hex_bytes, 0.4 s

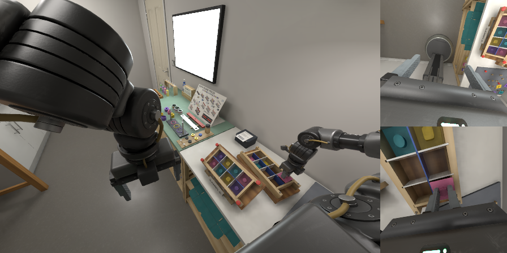R 526 636 395, 9 100 3, 94 -10 33, 20. L -90 303 164, 0 100 0, 91 0 40, 110. Base. Camera 1588, 0 60 80, 100 0 0

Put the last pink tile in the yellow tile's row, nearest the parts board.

8028048367B68167F9FF5800800800800800800000800800800
